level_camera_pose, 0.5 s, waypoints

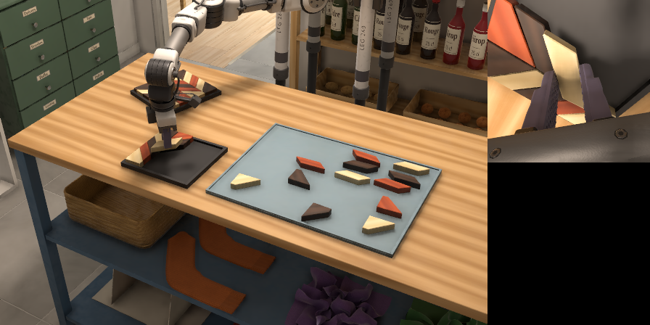R -229 947 1498, -3 99 15, 25 16 -95, 23. Base. Camera 1009, -1 56 83, 100 2 0
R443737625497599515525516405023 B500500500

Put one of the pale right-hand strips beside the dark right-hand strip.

R443740625497599515524516404013
